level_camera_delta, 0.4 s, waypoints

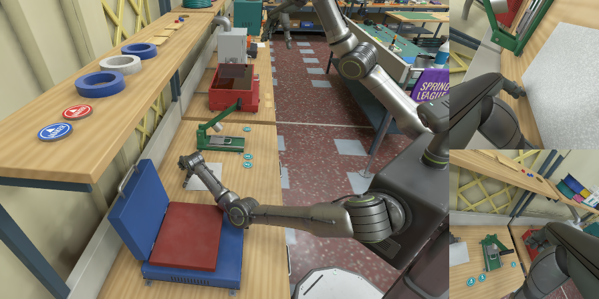R 207 290 1091, 0 100 0, -62 0 78, 114, tips 18 -13 147, 25 124 148, 5 125 149, -15 125 145, -33 123 122. L -213 951 1006, -41 91 4, 0 4 -100, 114, tips 20 13 147, 28 -119 150, 8 -125 149, -12 -48 79, -26 -47 71. Camera 969, 0 61 79, 100 0 0

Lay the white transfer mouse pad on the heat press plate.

R500500500 L506499496500500495496t505498501i500504502m500500500l500501500
